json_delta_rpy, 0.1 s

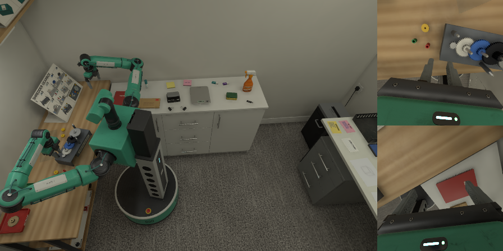R 457 -463 214, 1 0 -100, -8 -100 0, 110. L 420 173 167, 1 0 -100, 1 -100 0, 29. Base. Camera -552 720 1406, 13 -60 -79, -98 -20 0

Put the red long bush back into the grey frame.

{"right": {"position": {"x": -0.2, "y": 0.5, "z": 0.3}}, "left": {"position": {"x": -1.6, "y": 12.4, "z": -15.2}}}
